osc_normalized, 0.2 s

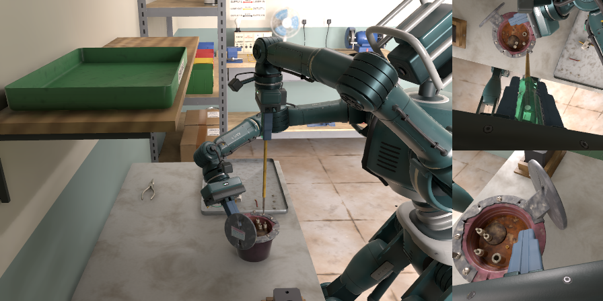R 494 39 100, -37 62 -69, 80 59 10, 0. L 418 -18 332, 0 0 -100, 1 -100 0, 23. Base. Camera 568 956 703, -5 -92 -39, -100 5 -1

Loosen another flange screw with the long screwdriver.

[0.000, 0.000, 0.000, 0.000, 0.000, 0.000, 1.00, 0.003, 0.000, 0.000, 0.008, 0.005, 0.664, 1.00, 0.000, 0.000, 0.000]
